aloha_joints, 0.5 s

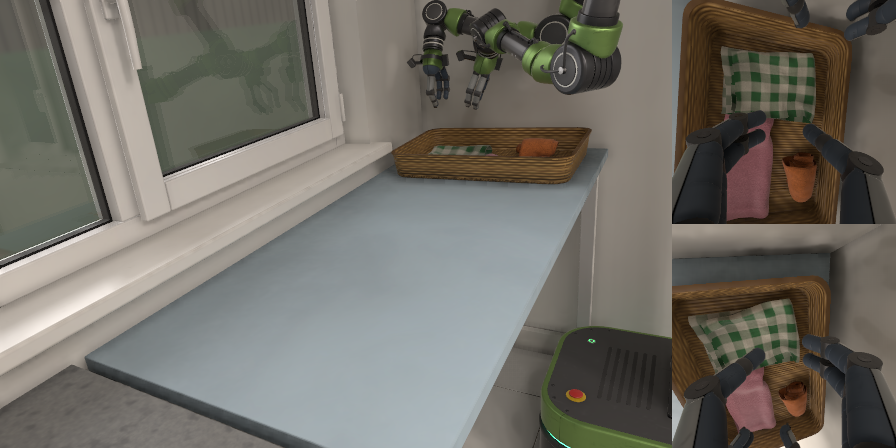R joints 0 26 83 27 -107 99, 619 -203 977, 0 -24 -97, 0 -97 24, 41, tips 0 -30 145, 12 28 147, -12 28 147. L joints -40 9 101 28 -64 122, 491 -163 976, 34 -16 -93, -1 -99 17, 40, tips 0 30 146, 12 -28 147, -12 -27 147. Torso joints 709. Base. Camera -16 1369 1231, 53 -77 -35, -84 -52 -12
[-0.695, 0.165, 1.762, 0.483, -1.125, 2.132, 0.32, 0.000, 0.030, 0.146, 0.012, -0.028, 0.147, -0.012, -0.027, 0.147, -0.006, 0.461, 1.455, 0.478, -1.870, 1.734, 0.32, 0.000, -0.030, 0.145, 0.012, 0.028, 0.147, -0.012, 0.028, 0.147, 0.709, 0.000, 0.000, 0.000]

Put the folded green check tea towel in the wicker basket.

[-0.632, 0.117, 1.846, 0.519, -1.245, 2.138, 0.65, 0.000, 0.052, 0.146, 0.012, -0.051, 0.147, -0.012, -0.050, 0.147, 0.009, 0.362, 1.587, 0.524, -1.852, 1.726, 0.65, 0.000, -0.052, 0.145, 0.012, 0.051, 0.147, -0.012, 0.051, 0.147, 0.709, 0.000, 0.000, 0.000]
